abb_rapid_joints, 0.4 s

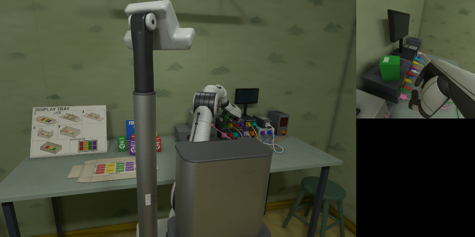R joints 30 33 65 -46 57 70, 733 -455 962, 41 -2 -91, -4 -100 0, 3, tips 24 49 154, 26 85 157, 9 62 105, -14 58 93, -31 55 84. Torso joints 344. Base. Camera -557 189 1391, 94 -22 -27, -22 -98 1
MoveAbsJ [29.7,32.9,65.0,-46.3,56.7,69.6], vmax, fine, tool0;
g_MoveTo 3.2;
Set_thumb [24.4,49.1,154.3];
Set_index [25.7,85.0,156.5];
Set_middle [8.8,62.2,104.6];
Set_ring [-14.5,58.1,92.6];
Set_little [-30.7,55.5,84.0];
Set_torso [344.3];
Set_base [0.0,0.0,0.0];

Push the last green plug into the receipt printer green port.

MoveAbsJ [32.0,28.9,70.7,-39.1,50.1,62.1], vmax, fine, tool0;
g_MoveTo 10.0;
Set_thumb [24.4,44.6,154.3];
Set_index [24.7,88.5,156.6];
Set_middle [8.6,62.2,105.2];
Set_ring [-14.5,57.3,94.0];
Set_little [-30.3,55.5,84.3];
